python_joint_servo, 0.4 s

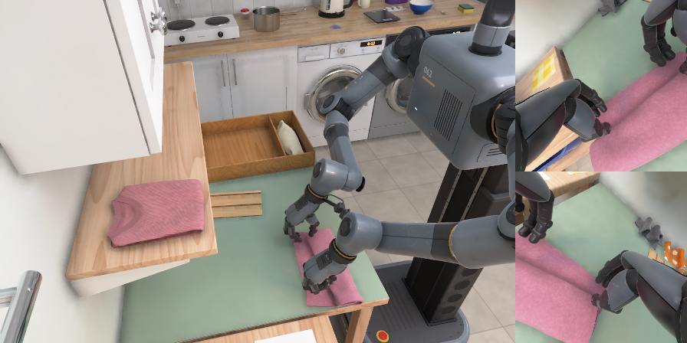R joints 38 23 -70 103 18 -86 81, 470 48 869, -21 1 -98, 98 -2 -21, 21, tips 17 28 123, 25 66 124, 6 67 124, -13 40 66. L joints 73 75 -117 123 27 -44 98, 465 210 868, -21 -1 -98, -98 1 21, 20, tips 17 -28 123, 25 -65 124, 6 -65 124, -13 -40 67. Torso joints 737. Base. Camera 686 715 1699, -10 -76 -64, -98 17 -5
right.servo_j([0.663, 0.404, -1.221, 1.794, 0.322, -1.508, 1.414])
right.gripper.move(0.021)
right.move_thumb(0.017, 0.028, 0.123)
right.move_index(0.025, 0.066, 0.124)
right.move_middle(0.006, 0.067, 0.124)
right.move_ring(-0.013, 0.040, 0.066)
left.servo_j([1.275, 1.302, -2.039, 2.154, 0.474, -0.762, 1.712])
left.gripper.move(0.020)
left.move_thumb(0.017, -0.028, 0.123)
left.move_index(0.025, -0.065, 0.124)
left.move_middle(0.006, -0.065, 0.124)
left.move_ring(-0.013, -0.040, 0.067)
torso.move(0.737)
base.move(0.000, 0.000, 0.000)

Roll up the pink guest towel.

right.servo_j([0.674, 0.393, -1.234, 1.737, 0.286, -1.465, 1.422])
right.gripper.move(0.015)
right.move_thumb(0.017, 0.031, 0.124)
right.move_index(0.025, 0.063, 0.125)
right.move_middle(0.006, 0.063, 0.124)
right.move_ring(-0.013, 0.040, 0.068)
left.servo_j([1.266, 1.255, -2.035, 2.078, 0.437, -0.731, 1.736])
left.gripper.move(0.011)
left.move_thumb(0.017, -0.035, 0.122)
left.move_index(0.025, -0.061, 0.123)
left.move_middle(0.006, -0.060, 0.123)
left.move_ring(-0.013, -0.040, 0.065)
torso.move(0.736)
